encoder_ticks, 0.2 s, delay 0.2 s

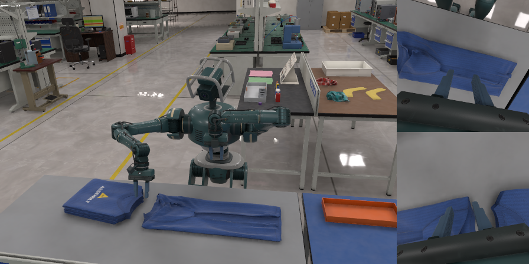R joints 100 53 -95 99 82 -78 -133, 543 -262 982, 33 1 -94, -1 -100 -1, 40. L joints 123 28 -93 114 121 -90 85, 330 59 1083, 0 1 -100, 0 100 1, 39. Torso joints 357. Base. Camera 1772 275 1875, -89 -19 -41, -18 98 -4
3182,2649,971,3170,2986,1156,538,40,3443,2362,987,3348,3426,1024,3020,39,357,0,0,2048

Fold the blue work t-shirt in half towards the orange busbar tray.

3182,2648,971,3169,2986,1156,538,40,3443,2363,987,3348,3426,1024,3018,39,357,-19,-59,2048
